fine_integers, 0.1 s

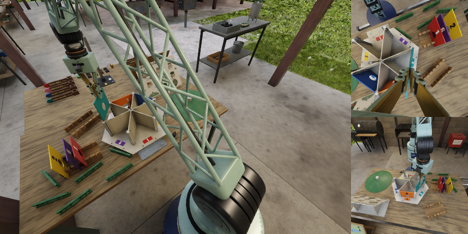R 852 144 319, -5 3 -100, 50 86 0, 4. Base. Camera 42 162 848, 53 -40 -74, -61 -80 0
85158,14360,31930,-8079,-29826,-221,364,0,0,0

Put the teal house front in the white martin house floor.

84779,14522,29730,-8034,-30174,-14,0,2,16,0
